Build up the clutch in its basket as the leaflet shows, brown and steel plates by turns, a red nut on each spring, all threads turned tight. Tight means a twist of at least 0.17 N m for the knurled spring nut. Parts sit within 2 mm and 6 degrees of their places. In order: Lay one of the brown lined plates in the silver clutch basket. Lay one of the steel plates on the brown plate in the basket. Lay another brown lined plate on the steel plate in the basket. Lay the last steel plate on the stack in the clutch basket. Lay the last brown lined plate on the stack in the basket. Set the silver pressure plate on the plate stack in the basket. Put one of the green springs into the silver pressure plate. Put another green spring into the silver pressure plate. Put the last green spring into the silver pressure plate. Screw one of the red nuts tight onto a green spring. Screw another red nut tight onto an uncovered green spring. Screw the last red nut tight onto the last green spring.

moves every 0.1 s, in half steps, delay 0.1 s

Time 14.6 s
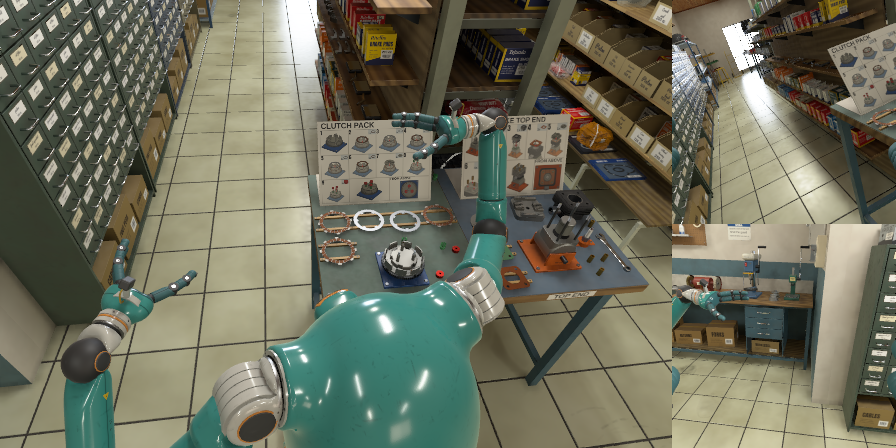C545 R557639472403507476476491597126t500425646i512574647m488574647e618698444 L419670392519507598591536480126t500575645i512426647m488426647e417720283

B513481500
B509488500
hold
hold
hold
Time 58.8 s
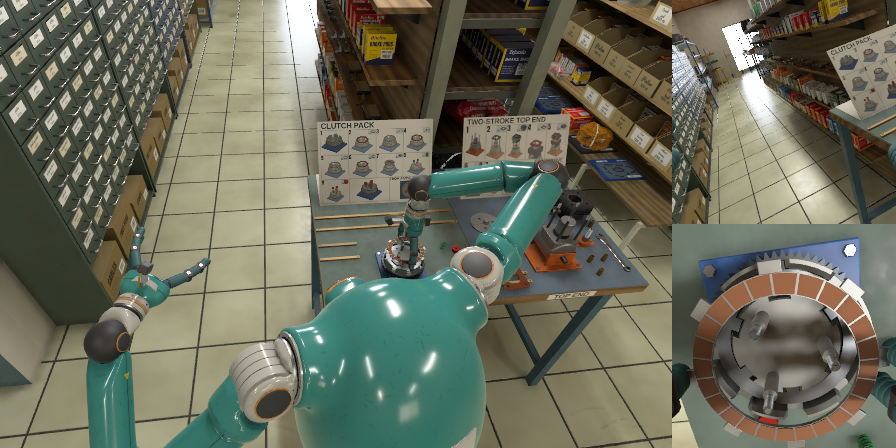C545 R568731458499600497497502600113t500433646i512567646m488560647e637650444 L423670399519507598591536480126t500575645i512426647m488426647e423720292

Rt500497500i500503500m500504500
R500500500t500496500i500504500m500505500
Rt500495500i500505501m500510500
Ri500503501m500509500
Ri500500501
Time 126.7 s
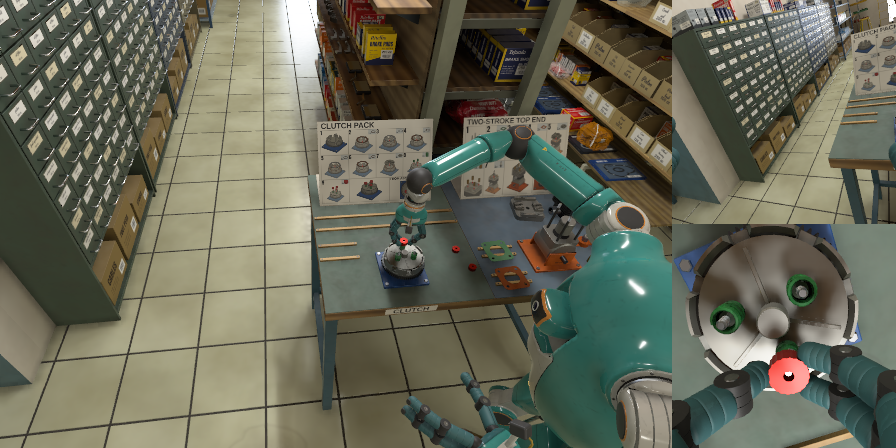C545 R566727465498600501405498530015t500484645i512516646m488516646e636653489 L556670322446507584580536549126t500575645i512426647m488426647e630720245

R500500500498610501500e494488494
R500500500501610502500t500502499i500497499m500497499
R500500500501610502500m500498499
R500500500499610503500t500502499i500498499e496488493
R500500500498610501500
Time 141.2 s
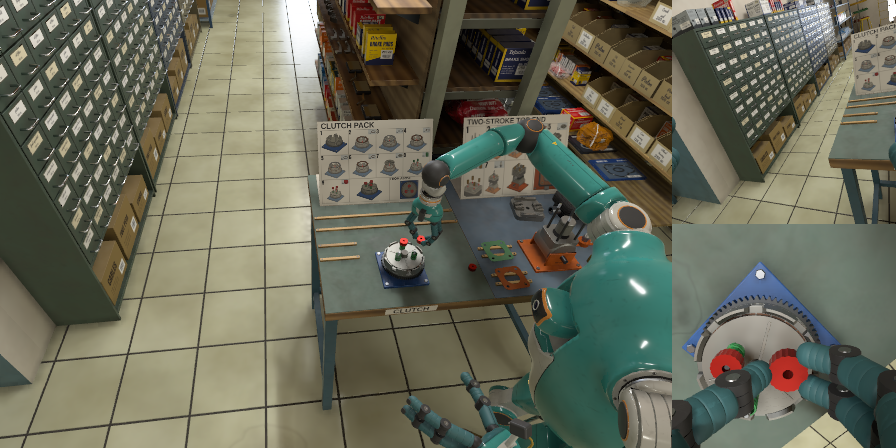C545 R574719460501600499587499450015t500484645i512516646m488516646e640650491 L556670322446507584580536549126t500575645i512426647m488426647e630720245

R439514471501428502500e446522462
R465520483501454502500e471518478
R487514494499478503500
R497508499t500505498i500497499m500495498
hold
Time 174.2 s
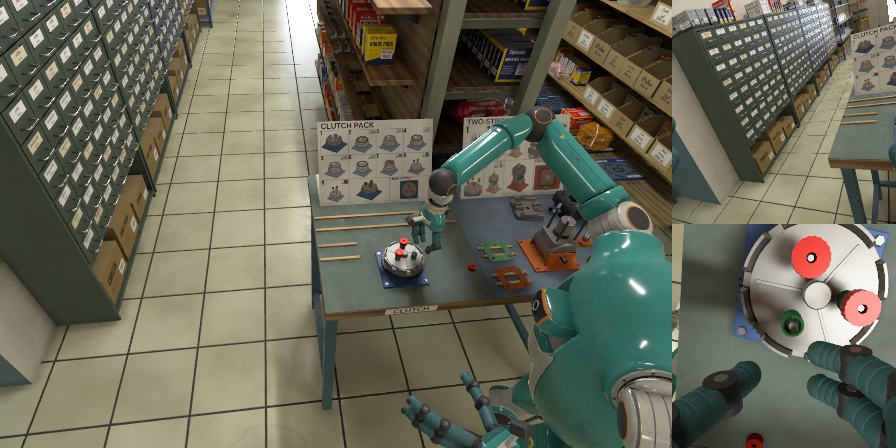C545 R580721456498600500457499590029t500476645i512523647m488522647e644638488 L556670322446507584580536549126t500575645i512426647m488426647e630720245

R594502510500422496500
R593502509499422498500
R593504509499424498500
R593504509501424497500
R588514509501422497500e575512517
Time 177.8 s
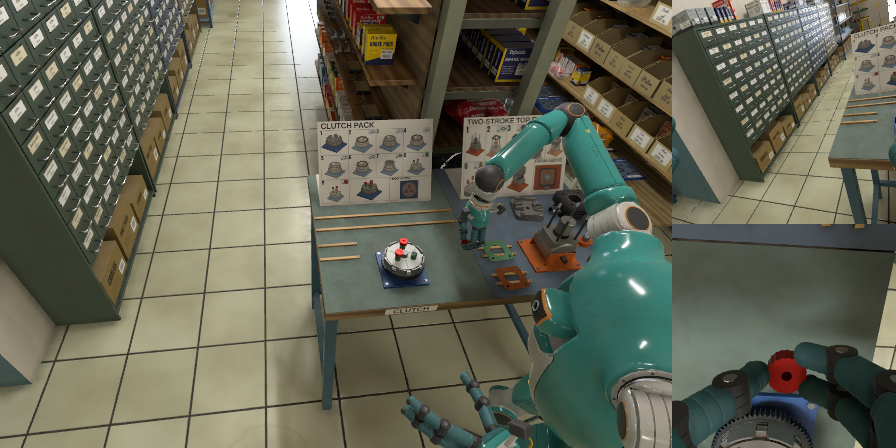C545 R608719458500600499531500405015t500483645i512514646m488516646e669640499 L556670322446507584580536549126t500575645i512426647m488426647e630720245

R412500491500402500500e422504478
R411500489501400502500
R411498489498400501500
R414504492499402498500
R417506493500408500500e434520469
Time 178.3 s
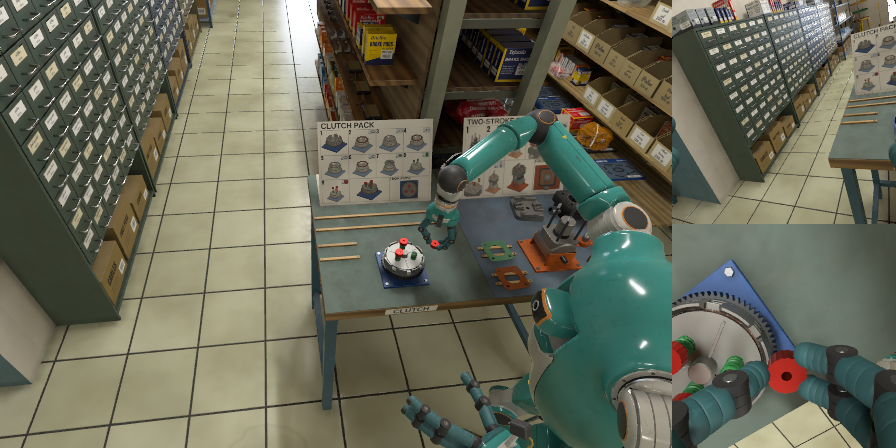C545 R584719456501600499594498467015t500483645i512514646m488516646e648643493 L556670322446507584580536549126t500575645i512426647m488426647e630720245

R440516493499428503500e451516475
R465522495499452503500
R486516499501476502500
hold
hold
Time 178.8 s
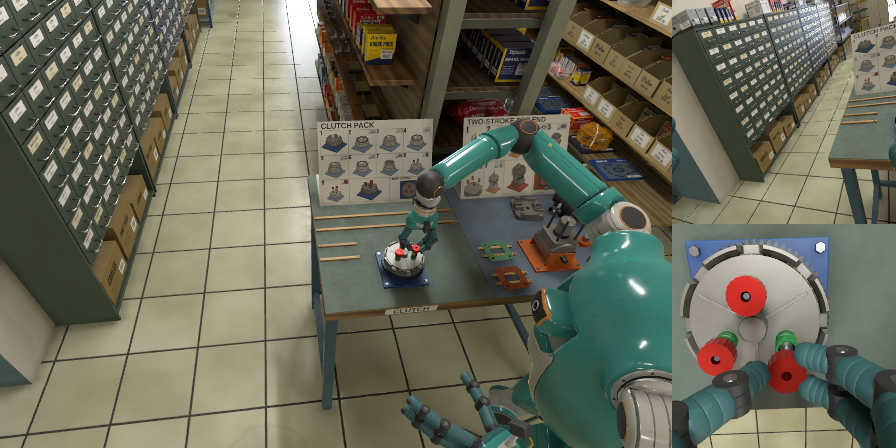C545 R572723455501600500599499514015t500483645i512514646m488516646e636648487 L556670322446507584580536549126t500575645i512426647m488426647e630720245

hold
R501502502
R500504504499500503500
R501508506500500504500
R501508506
R501510502501500502500
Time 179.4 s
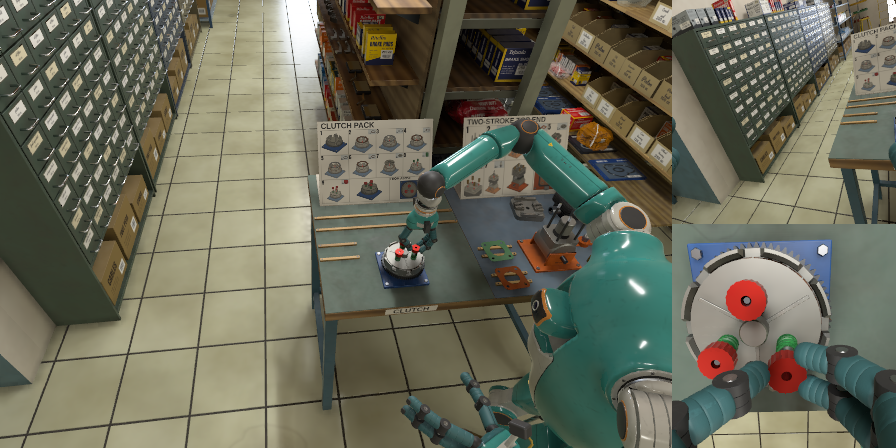C545 R572723456499600500599501514015t500483645i512514646m488516646e637648488 L556670322446507584580536549126t500575645i512426647m488426647e630720245

R500510500
R500510500
R500508500
hold
R500502500
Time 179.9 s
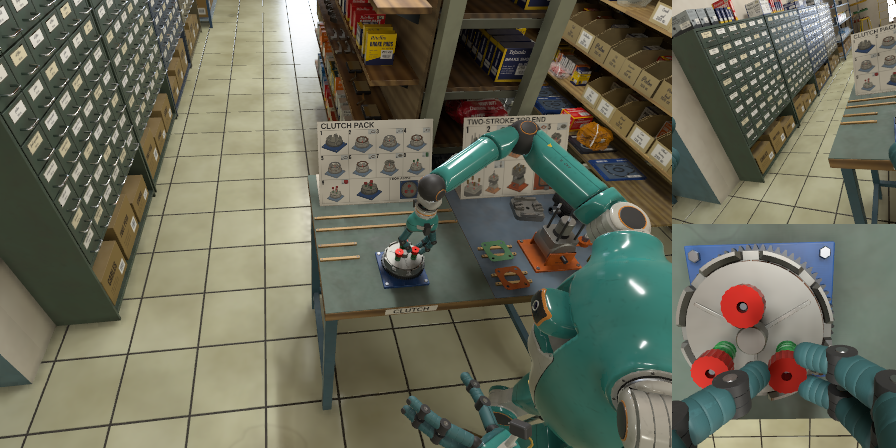C545 R572726456498600500599502514015t500483645i512514646m488516646e637649488 L556670322446507584580536549126t500575645i512426647m488426647e630720245

hold
hold
R501502502500544500500t500511496i500493497m500491496
R501502502498590501500t500512495i500491497m500489496e501490497
R501502502498606501500t500513495
R502500503498606501500t500514495i500491497m500489496e501486495
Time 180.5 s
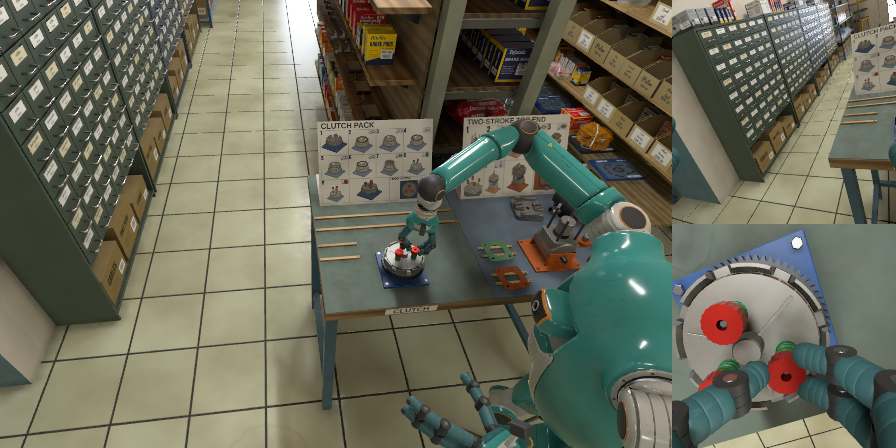C545 R572726456498600500596502472014t500483645i512513645m488515646e637648488 L556670322446507584580536549126t500575645i512426647m488426647e630720245

R504500502498608501500
R504500502498610501500
R504502502498608501500t500513495e500486496
R503502501498608501500t500512495i500492497
R503500501500608500500m500489496
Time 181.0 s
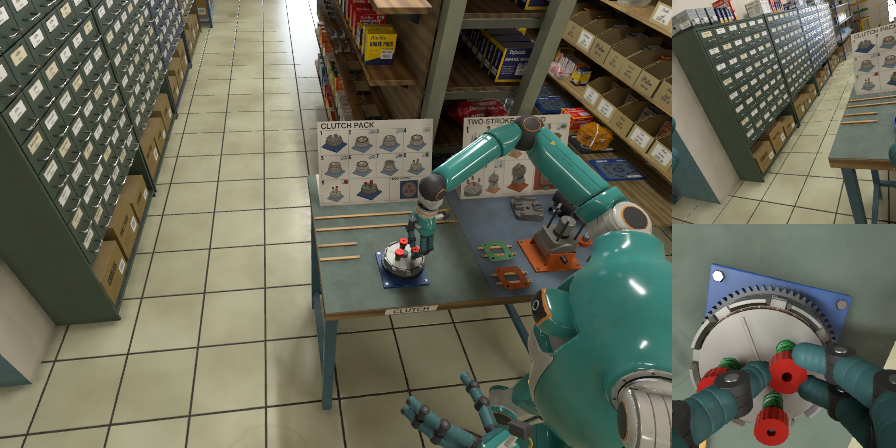C545 R573726456498600499529500404014t500484645i512513646m488515646e638645487 L556670322446507584580536549126t500575645i512426647m488426647e630720245

R503500501500608500500t500511496i500493498m500490497e500484493
R504502500498608501500
R504502500498608501500t500510496e499482491
R504502500498608501500
R503502501498606501500t500509496
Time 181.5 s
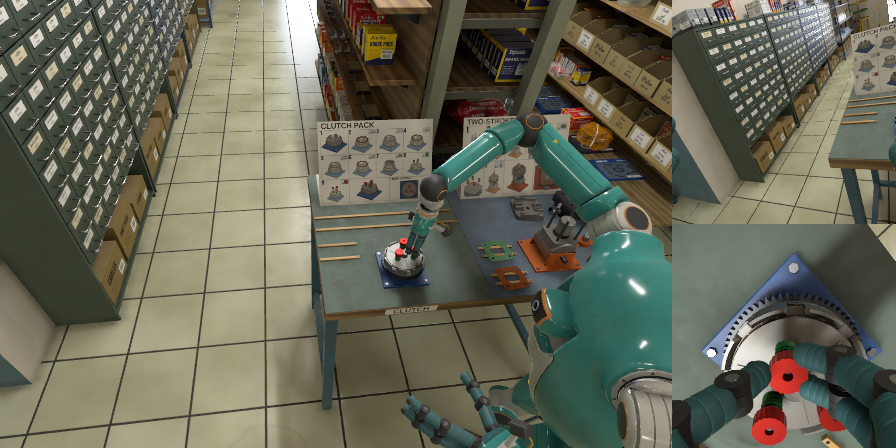C545 R573726456497600500435498424014t500484645i512514646m488516646e638641485 L556670322446507584580536549126t500575645i512426647m488426647e630720245

R502502499498606501500t500508497i500493498e497482488
R502502499498608501500m500490497
R502502499498608501500e495480484
R502502499497608499500
R500502500497608499500
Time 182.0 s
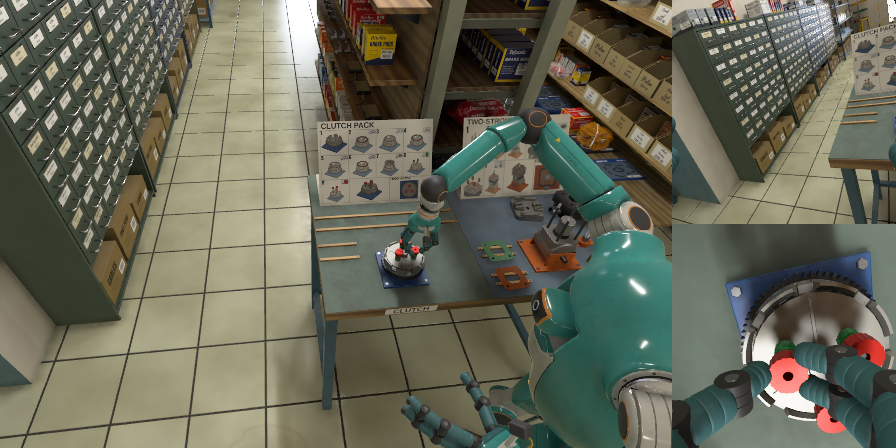C545 R573726455497600500401497514014t500484645i512514646m488516647e637636482 L556670322446507584580536549126t500575645i512426647m488426647e630720245

R500502500500608500500e492480482
R501502502500608500500
R501502502498608501500t500507498i500494498m500492497
R501502502498608501500e498492492
R501502502498608501500e497502499
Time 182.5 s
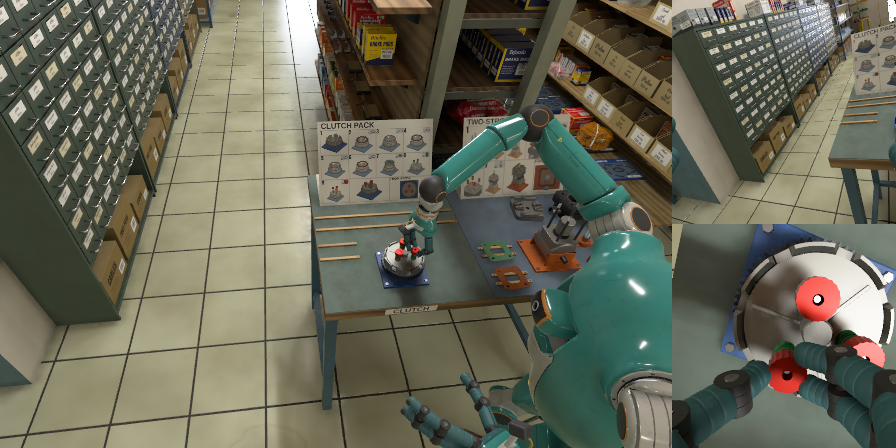C545 R572726455497600500458499591014t500483645i512514646m488516646e635632478 L555670322446507584580536549126t500575645i512426647m488426647e630720245

R501502502498608501500t500507497i500495498
R501502502498608501500m500493497
R501502502500608500500t500507498m500494498
R501502502500600500500t500505498i500497499m500495498
R501500502498560501500t500502500i500499500m500498500
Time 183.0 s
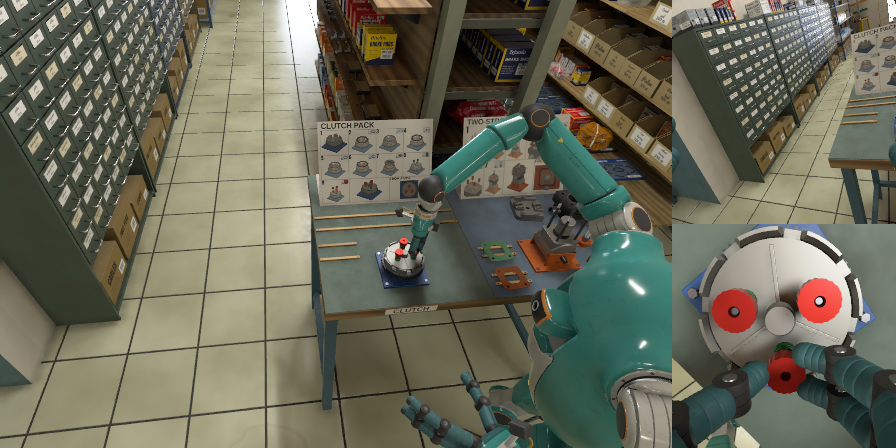C545 R572726455498600501554500584015t500482645i512513646m488515646e634630476 L556670322446507584580536549126t500575645i512426647m488426647e630720245

R501500502500510500500t500499500i500501500m500501500
R502502499502454499500t500498500i500503500m500502500
R503502498501412497500t500497500i500504500m500504500e504516514
R502500499501394497500i500504500m500504500
R501498497500390500500t500498500
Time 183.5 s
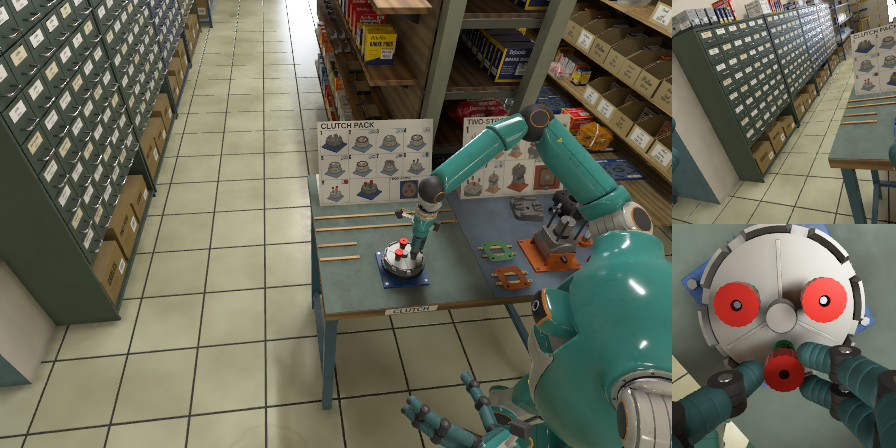C545 R573726455498600501530500595021t500479646i512517646m488518646e634631477 L556669322446507584580536549126t500575645i512426647m488426647e630720245

R502504499500390500500i500503500e507520519
R502500499502390499500
R502500499502390499500
R503502501502392499500i500501500m500501500e505518516
R501500502502392499500i500501500
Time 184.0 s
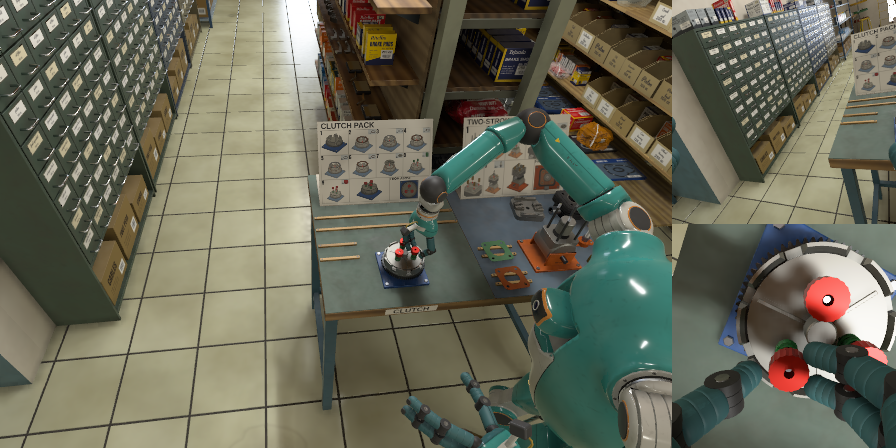C545 R573726455498600501434498575025t500478646i512520646m488520646e636636482 L556670322446507584580536549126t500575645i512426647m488426647e630720245

R501498502502390499500e504514511
R501498502502390499500
R503502501501390497500
R501502502501390497500e503516510
R499500503502390499500
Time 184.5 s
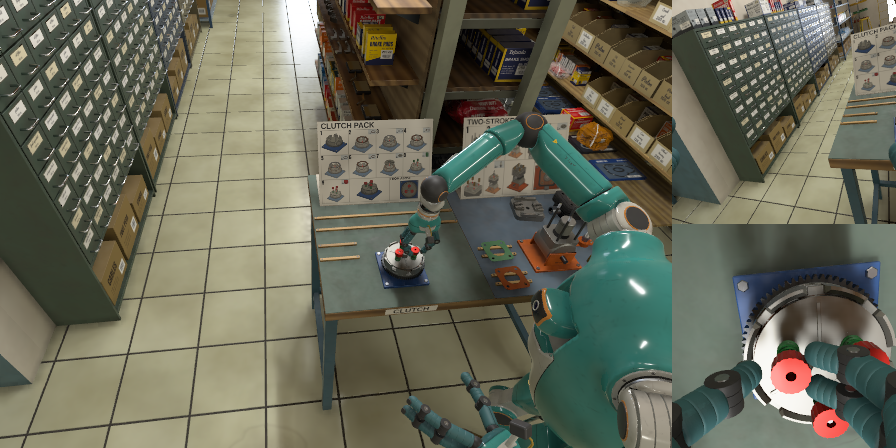C545 R574726456498600500402498483026t500478646i512521646m488521646e637641485 L556670322446507584580536549126t500575645i512426647m488426647e630720245

R499500503502390499500
R499504503502390499500e500514507
R498500504502390499500
R498498501502390499500
R498500501502390499500e499512503
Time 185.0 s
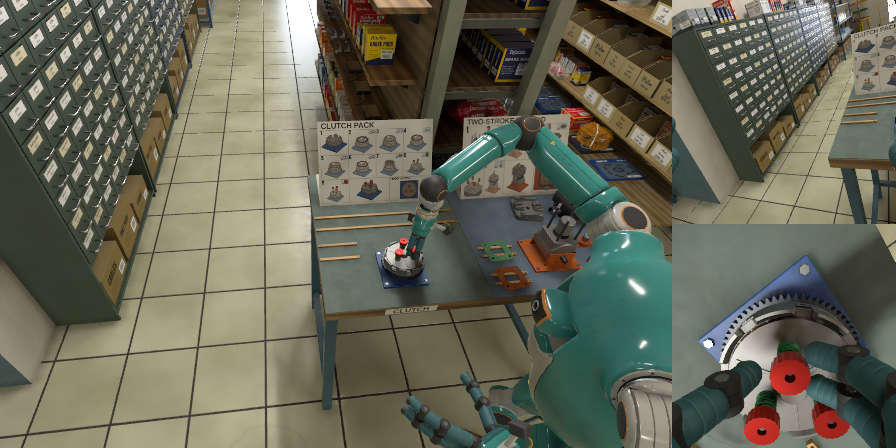C545 R573726456497600500464499407026t500478646i512521646m488521646e638645487 L556670322446507584580536549126t500575645i512426647m488426647e630720245

R498502501502390499500
R496500498502390499500
R497504499501390497500e495512503
R497500499502390499500
R497498499502390499500
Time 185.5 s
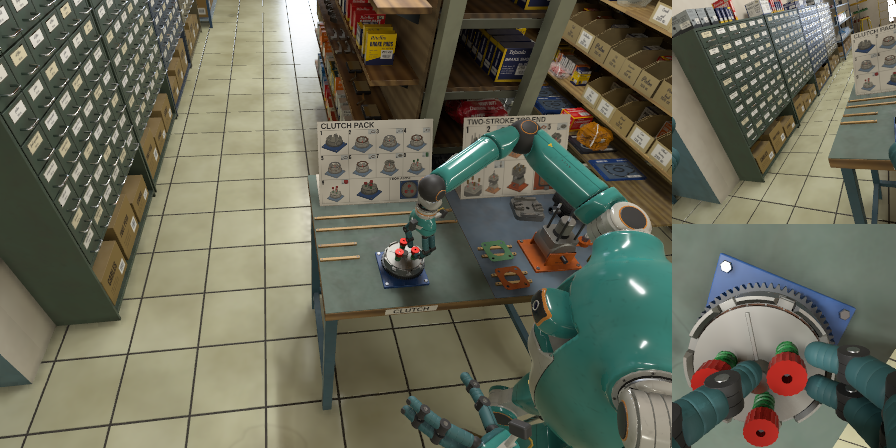C545 R573727456498600499561501420026t500478646i512521646m488521646e638648488 L556670322446507584580536549126t500575645i512426647m488426647e630720245

R499498498502390499500e498508501
R499502498502390499500t500505500i500497501m500497501
R498500497502390499500i500496501m500496501
R500500496502398499500i500496500m500495500e498506501
R501500497500434500500t500506498i500495498m500496498
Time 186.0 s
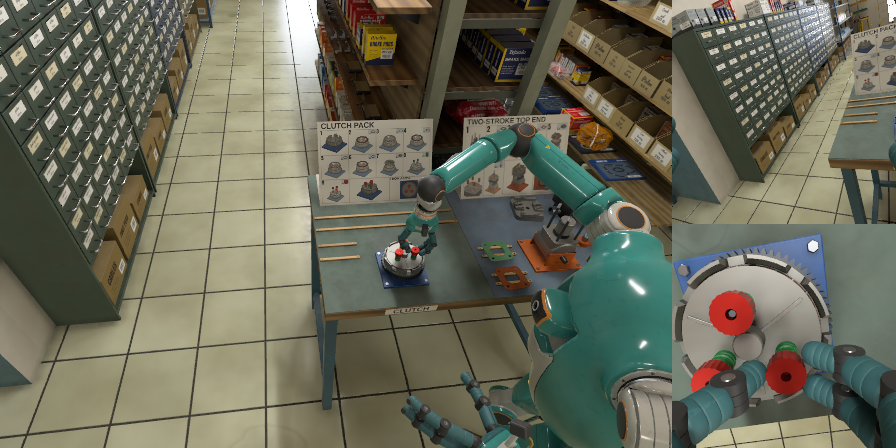C545 R572726456499600500600501509020t500481646i512518647m488518647e637652489 L556670322446507584580536549126t500575645i512426647m488426647e630720245

Rt500501500i500498500m500498500
Rt500501500i500499500m500499500
hold
R500500500500508500500
R499500503500546500500t500502499
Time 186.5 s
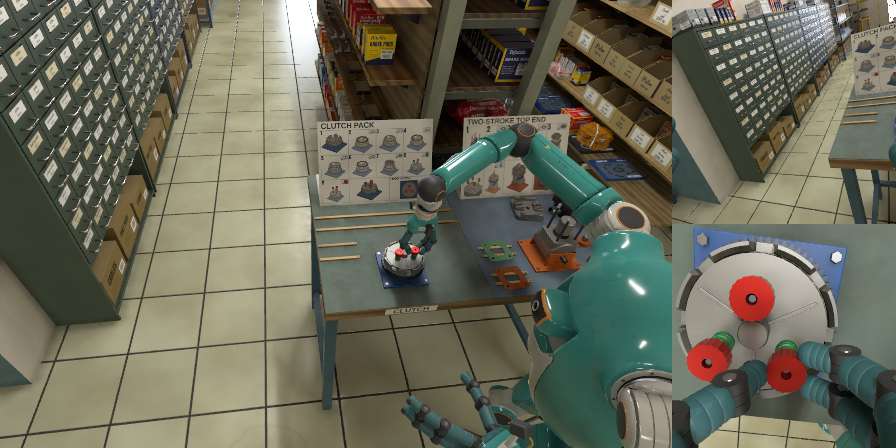C545 R572726456498600500596502528018t500482646i512517647m488517647e637652489 L556670322446507584580536549126t500575645i512426647m488426647e630720245

R499500503500586500500e500492496
R501500502500606500500t500502499i500499500
R501500502498610501500e500488496
R501502502498610501500t500503499
R502500503498610501500i500498499m500498499
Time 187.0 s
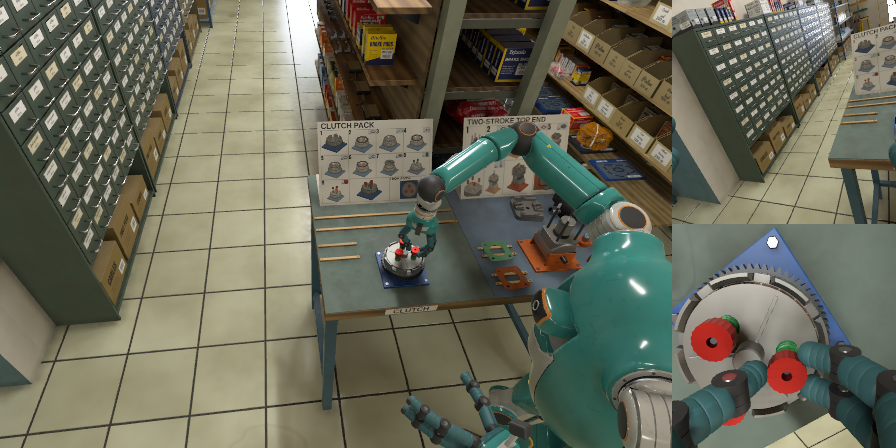C545 R572726456498600500585501448018t500482646i512517647m488517647e637650489 L556670322446507584580536549126t500575645i512426647m488426647e630720245

R502500503498610501500e502486496
R503502501498610501500t500503499
R500500500498610501500m500496499
R500500500498610501500m500495499e500486496
R503500501500610500500i500499500m500495499
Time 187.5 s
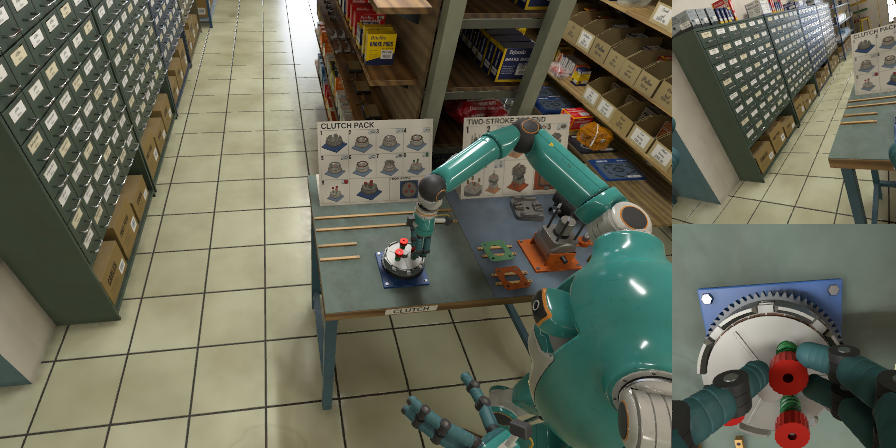C545 R573727456498600499500499400017t500483645i512516646m488518647e638647488 L556670322446507584580536549126t500575645i512426647m488426647e630720245

R503500501500610500500t500502500m500495499
R503500501498610501500e500484493
R502500499498612501500
R502500499498612501500m500494499
R503502501498610501500m500494498e498484492
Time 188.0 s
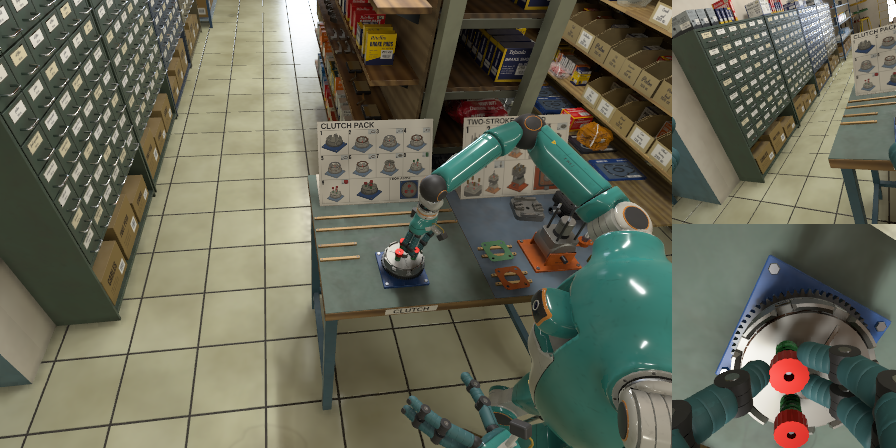C545 R573727456498600500414498448016t500483646i512516647m488517647e638643486 L556670322446507584580536549126t500575645i512426647m488426647e630720245

R501500502498610501500m500494498
R502500499498610501500m500494498
R500500500498610501500m500494498e497482488
R501500502498612501500
R500500500500612500500e495478484
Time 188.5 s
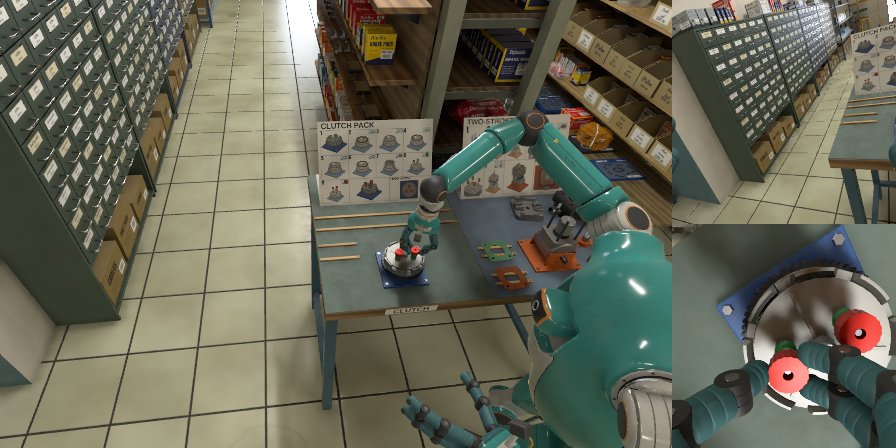C545 R573726455497600500411498546016t500483646i512516647m488516647e637639484 L556669322446507584580536549126t500575645i512426647m488426647e630720245

R502502499499610498500t500502499
R500500500498610501500e494482485
R500500500498610501500
R500500500498610501500e493478481
R500500500498610501500
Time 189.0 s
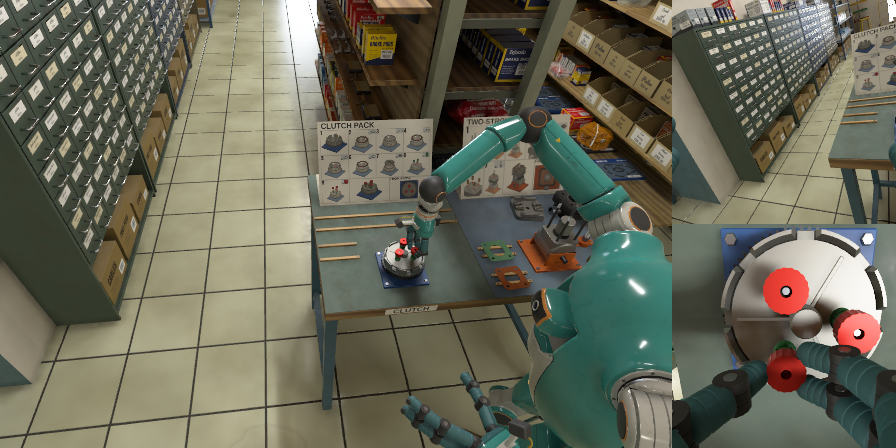C545 R573727455498600500493500600016t500482646i512516647m488515646e636634480 L556670322446507584580536549126t500575645i512426647m488426647e630720245

R500500500500612500500m500497499
R499500503500604500500t500499499i500503500m500502499e490480476
R499500503498562501500t500497499i500505500m500504499
R500500500500510500500t500497498i500506499m500505499
R502502499500454500500t500497499i500503500m500505501
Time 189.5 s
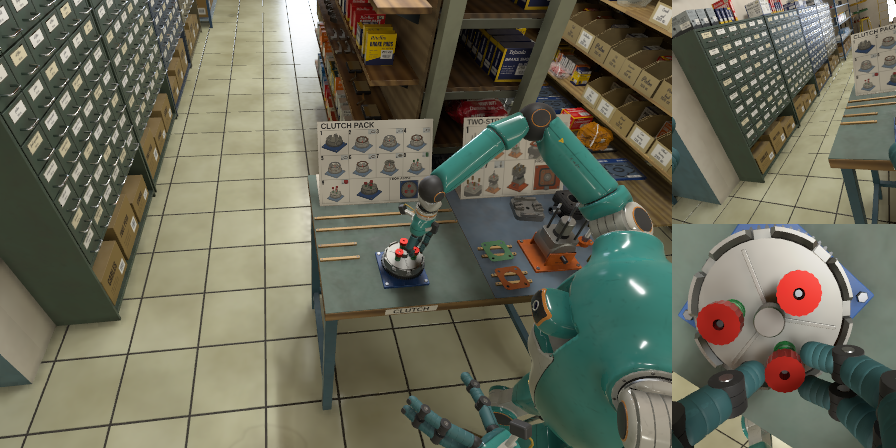C545 R572727455498600500566501575021t500480645i512519647m488517645e634629475 L556670322446507584580536549126t500575645i512426647m488426647e630720245

R502500499500412500500
R503500501502394499500t500499501e507518519
R502500499502390499500
R502500499502390499500
R503500501502390499500e507518517
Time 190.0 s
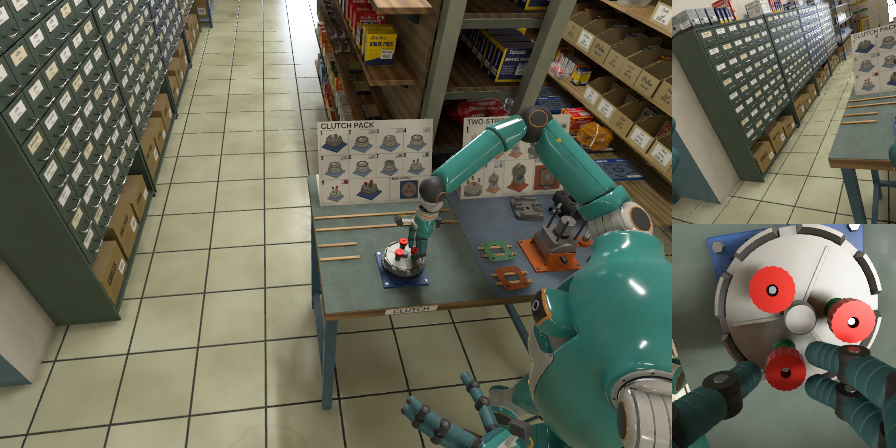C545 R573727455498600500488500599027t500477645i512521647m488521646e635633479 L556670322446507584580536549126t500575645i512426647m488426647e630720245

R501500502500390500500
R501500502500390500500e505516513
R501502502502390499500
R500500500502390499500
R501502502502390499500e502518511
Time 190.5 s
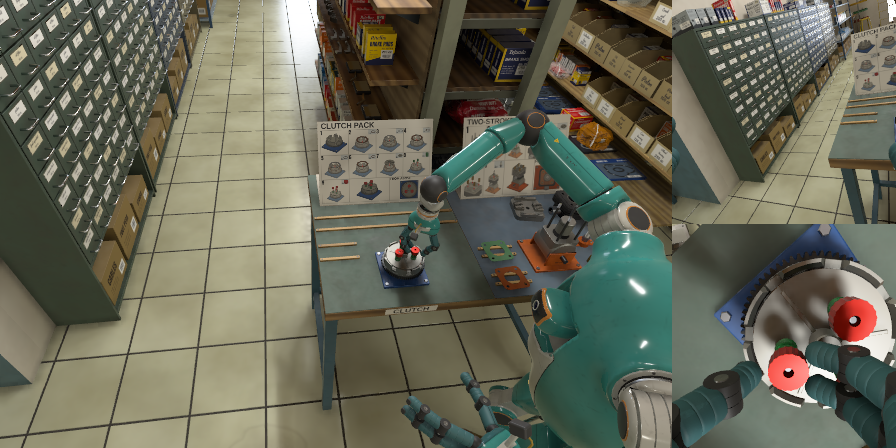C545 R573727456497600500409498541027t500477645i512521647m488521646e637638483 L556670322446507584580536549126t500575645i512426647m488426647e630720245

R501500502502390499500
R499500503502390499500e502514508
R499500503502390499500
R498500501502390499500
R498502501501390497500e499514505
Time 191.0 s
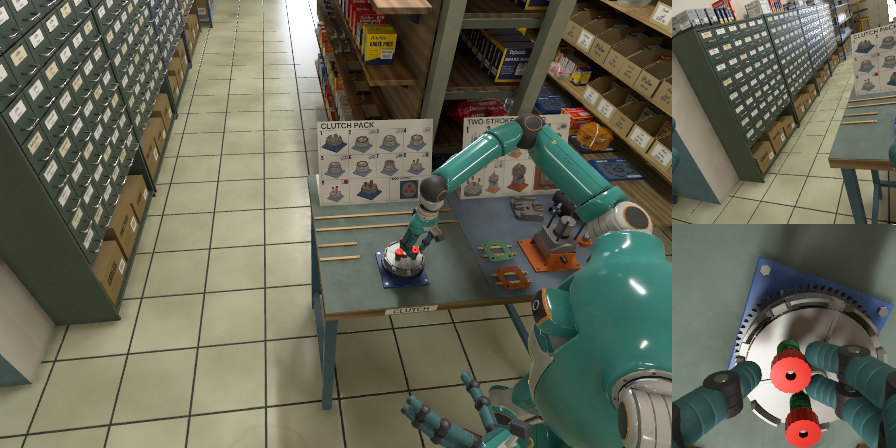C545 R573727456498600500418498443027t500477645i512521647m488521646e638643486 L556670322446507584580536549126t500575645i512426647m488426647e630720245

R498500501501390497500
R497500499500390500500e500510504
R498500501500390500500
R498500501502390499500
R497500499502390499500e497510502
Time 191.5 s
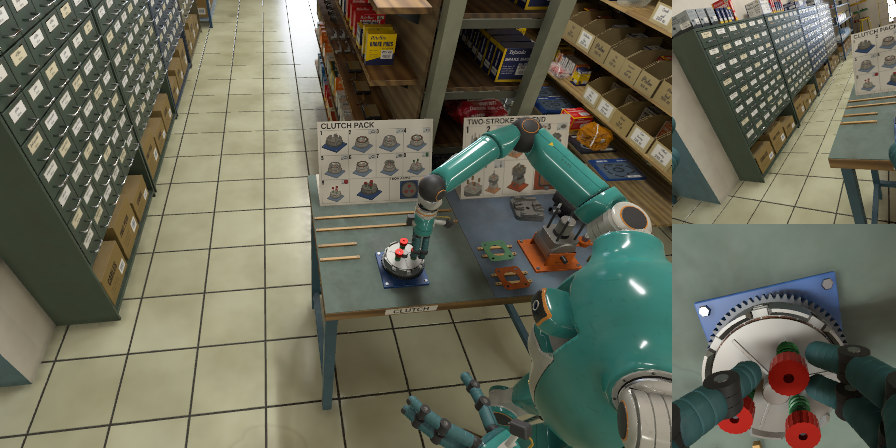C545 R573727456498600499505499400027t500477645i512521647m488521646e638647488 L556670322446507584580536549126t500575645i512426647m488426647e630720245

R496500498502390499500
R496500498502390499500
R499500498502390499500e499510503
R499502498500390500500
R498500497500390500500t500504500i500496500m500496500e501506502
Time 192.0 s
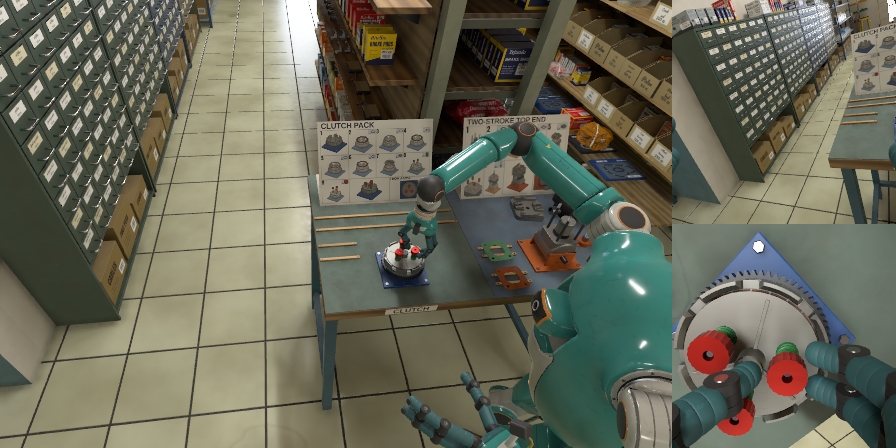C545 R572727456499600500588501453027t500477645i512521647m488521647e637650489 L556670322446507584580536549126t500575645i512426647m488426647e630720245

R501500497502390499500i500495500m500495500
R501498497503398501500t500505500
R502502499500436500500t500503499i500497499m500498499
R500502500500476500500t500508497i500494498m500494498
Rt500512495i500491497m500491497
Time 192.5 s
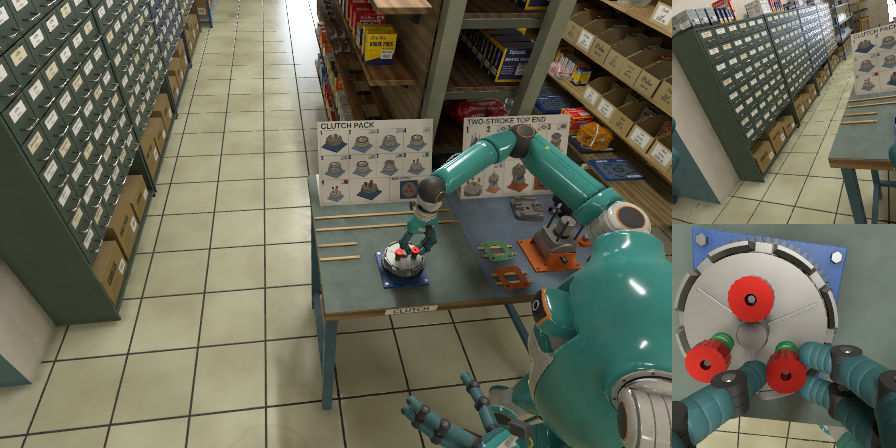C545 R572727456498600500595502530017t500482645i512517646m488516646e637653490 L556670322446507584580536549126t500575645i512426647m488426647e630720245

R500500500t500511496m500492497
R500498500500508500500
R501500502498546501500m500493498e501490497
R501500502498588501500t500507498i500495499m500495499
R501500502498608501500t500505498i500497499m500496499
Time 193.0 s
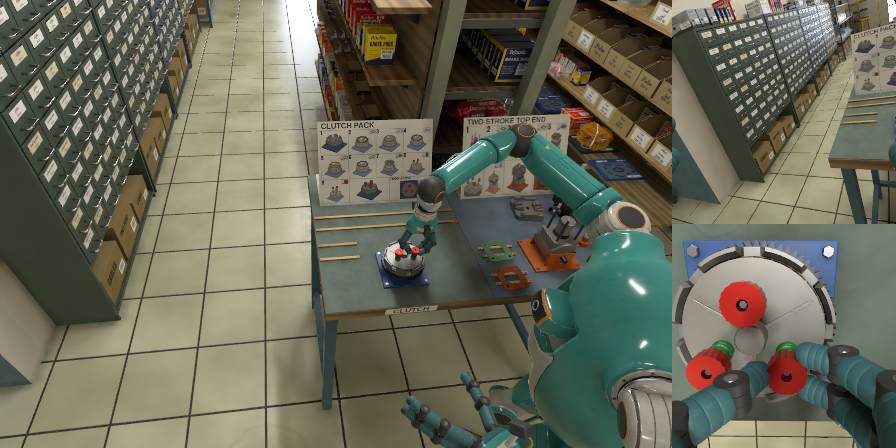C545 R572727456498600500600502508014t500483645i512515646m488515646e637652489 L556670322446507584580536549126t500575645i512426647m488426647e630720245

R501500502498610501500e501488497
R502500503498610501500t500506498
R502500503500610500500t500507498i500496499
R504500502500610500500e500486496
R504500502498610501500
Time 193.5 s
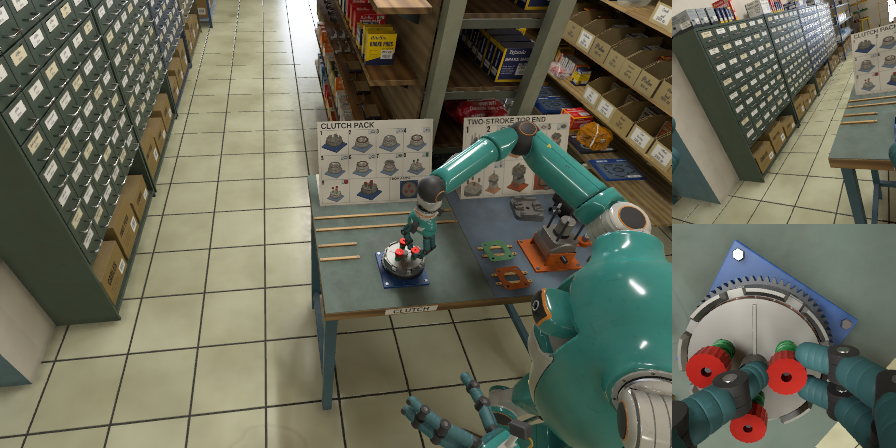C545 R572727456498600500559501419015t500483645i512515646m488515646e637650489 L556670322446507584580536549126t500575645i512426647m488426647e630720245

R504500502498610501500t500506498
R505500501498612501500t500505498i500497499e501486495
R504500500500612500500t500504499m500496499
R504500500500610500500m500496499
R502502499498610501500t500503499i500498499e499484494
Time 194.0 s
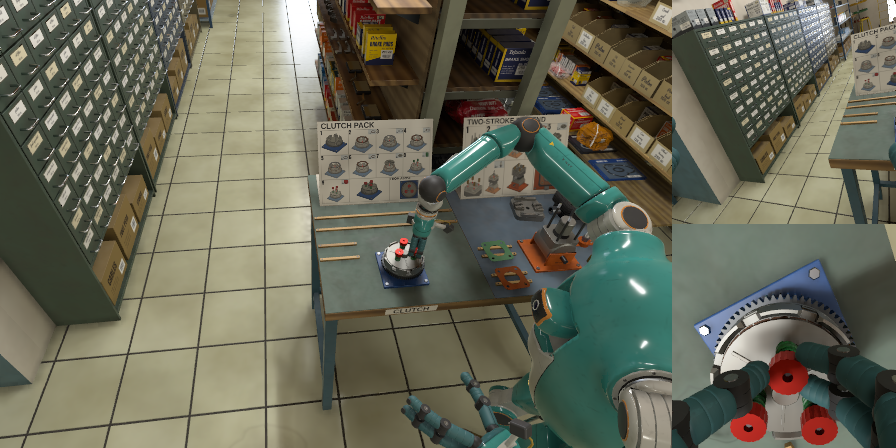C545 R573727456498600500461499408015t500483645i512515646m488516647e638646487 L556670322446507584580536549126t500575645i512426647m488426647e630720245

R502500499498610501500m500496499
R503500498498612501500t500502499m500497499
R502500499498610501500m500496498e500484493
R502500499498610501500
R502500499501612502500t500503499i500496499m500494498
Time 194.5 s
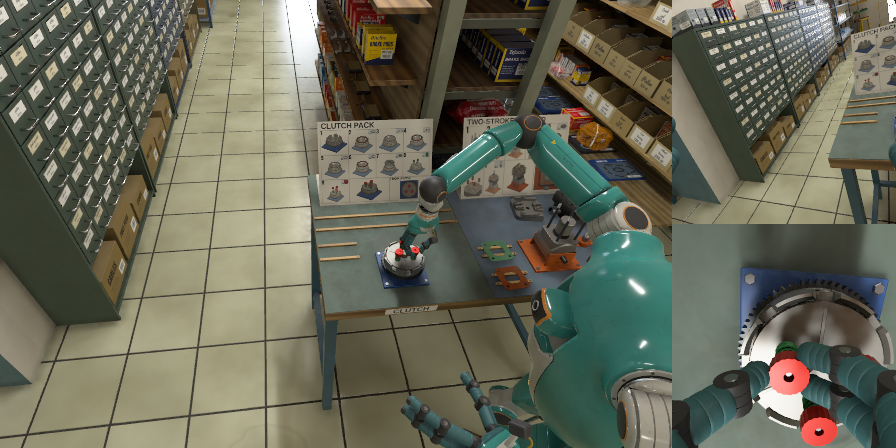C545 R573727456498600500401498486016t500483645i512516646m488517646e637642486 L556670322446507584580536549126t500575645i512426647m488426647e630720245

R502500499500612500500t500505499i500495499m500493498e495482487
R500500500498610501500t500505498i500494498
R500500500499610503500m500492498
R500500500499610503500t500504498i500496498m500494498e495480484
R500500500498612501500t500503499i500496499
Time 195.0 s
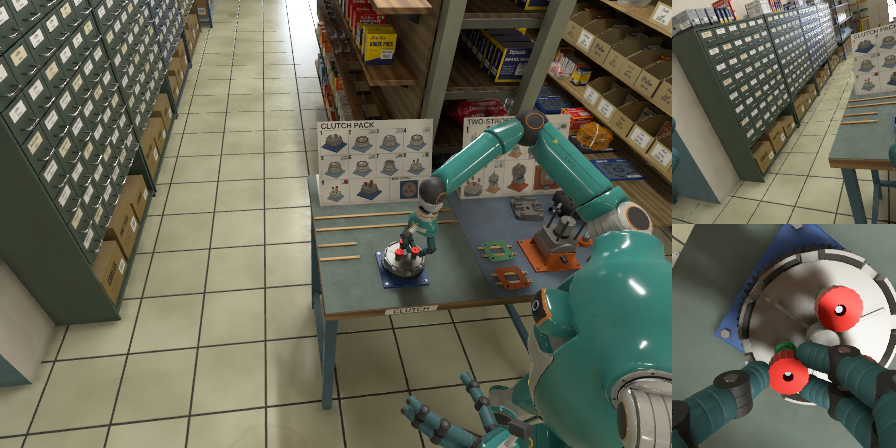C545 R573727455498600501437498577015t500484645i512516646m488516646e636638483 L556670322446507584580536549126t500575645i512426647m488426647e630720245

R500500500498612501500
R500500500498610501500t500505499e492480482
R501500502498610501500
R501500502500610500500
R501500502500602500500t500504499i500498499m500497499e493482481
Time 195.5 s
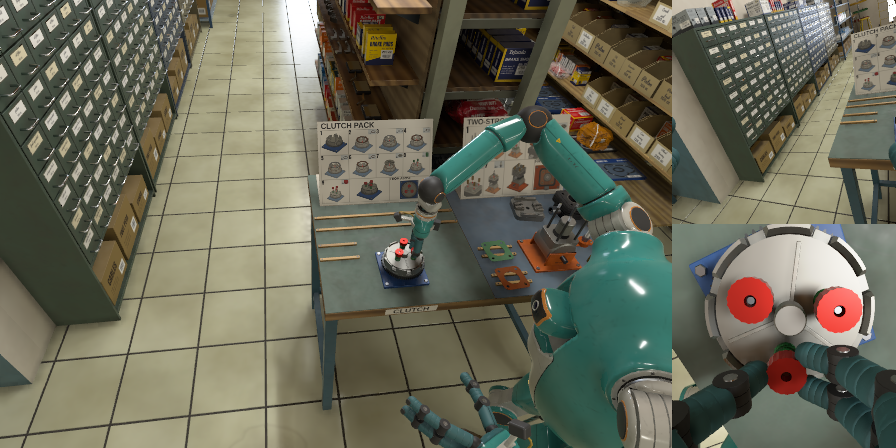C545 R572727455498600500534501594015t500483645i512515646m488515646e635633478 L555670322446507584580536549126t500575645i512426647m488426647e630720245

R501500502500562500500t500501500i500499500m500499500
R501500502500512500500t500499500i500501500m500501500
R502500499500456500500t500498499i500503500m500503500
R502500499502412499500t500497499i500504500m500504500e505516516
R502502499502392499500i500504500m500504500
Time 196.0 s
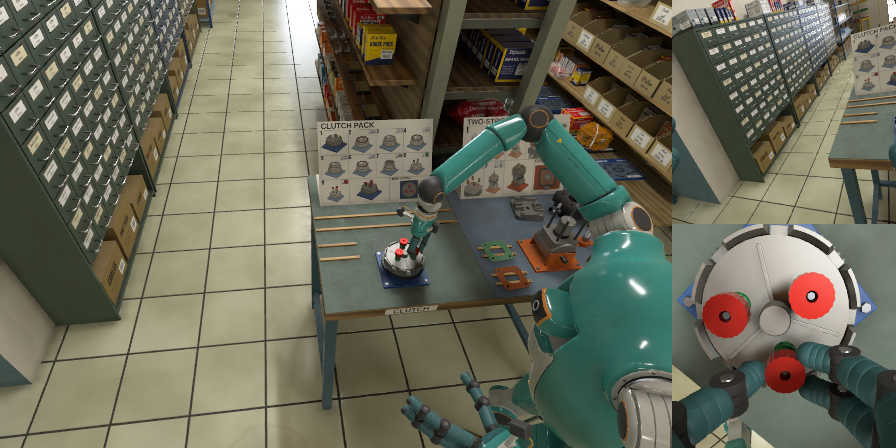C545 R573727455498600500547501588019t500480645i512517646m488517646e634632477 L556670322446507584580536549126t500575645i512426647m488426647e630720245

R502500499502390499500e504516514
R502500499502392499500i500502500
R502498499499390498500m500501500
R503500501501390497500i500501500e506518515
R501500502502390499500i500501500
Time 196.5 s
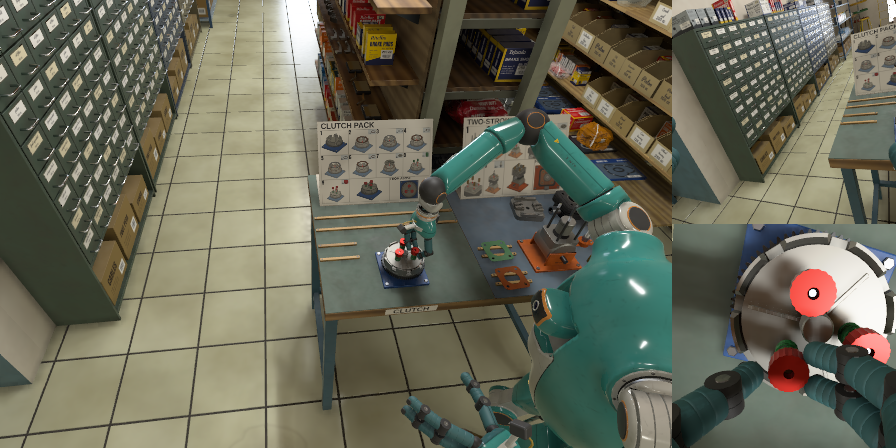C545 R573727455498600500449499586025t500479645i512520646m488520646e636637482 L556670322446507584580536549126t500575645i512426647m488426647e630720245

R500500500502390499500t500499500m500501500
R501504502501390497500e503516512
R501500502501390497500
R501500502502390499500
R499498503500390500500e505512509
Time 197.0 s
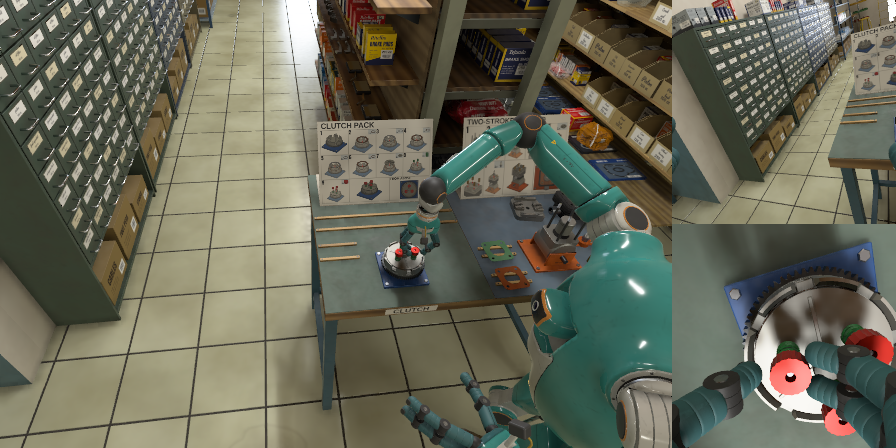C545 R573727456498600501400498501026t500478645i512521646m488521646e637641485 L556670322446507584580536549126t500575645i512426647m488426647e630720245

R499500503501390497500
R498500501502390499500
R498502501502390499500e501512506
R498500501502390499500
R498498501502392499500
